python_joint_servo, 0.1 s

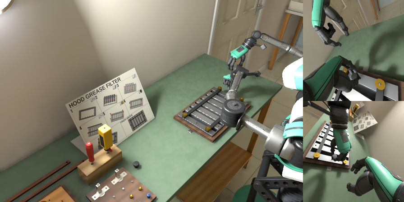R joints 72 89 -45 98 115 -77 -41, 470 -403 154, 0 -1 -100, 63 77 -1, 37, tips 15 21 124, 23 73 125, 6 73 125, -10 40 66, -21 39 60. L joints 100 -10 -87 75 71 -60 30, 443 -281 75, 0 0 -100, -51 86 0, 17, tips 13 -32 124, 24 -62 125, 7 -65 125, -10 -43 56, -22 -42 51. Torso joints 194. Base. Camera 227 1054 991, 39 -68 -62, -87 -50 1
right.servo_j([1.250, 1.546, -0.791, 1.708, 2.006, -1.348, -0.720])
right.gripper.move(0.037)
right.move_thumb(0.015, 0.021, 0.124)
right.move_index(0.023, 0.073, 0.125)
right.move_middle(0.006, 0.073, 0.125)
right.move_ring(-0.010, 0.040, 0.066)
right.move_little(-0.021, 0.039, 0.060)
left.servo_j([1.743, -0.179, -1.518, 1.309, 1.235, -1.046, 0.531])
left.gripper.move(0.017)
left.move_thumb(0.013, -0.032, 0.124)
left.move_index(0.024, -0.062, 0.125)
left.move_middle(0.007, -0.065, 0.125)
left.move_ring(-0.010, -0.043, 0.056)
left.move_little(-0.022, -0.042, 0.051)
torso.move(0.194)
base.move(0.000, 0.000, 0.000)

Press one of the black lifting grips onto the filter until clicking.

left.servo_j([1.742, -0.176, -1.517, 1.311, 1.234, -1.044, 0.531])
left.gripper.move(0.002)
left.move_thumb(0.018, -0.063, 0.111)
left.move_index(0.021, -0.045, 0.118)
left.move_middle(0.005, -0.047, 0.117)
left.move_ring(-0.011, -0.042, 0.056)
left.move_little(-0.021, -0.041, 0.052)
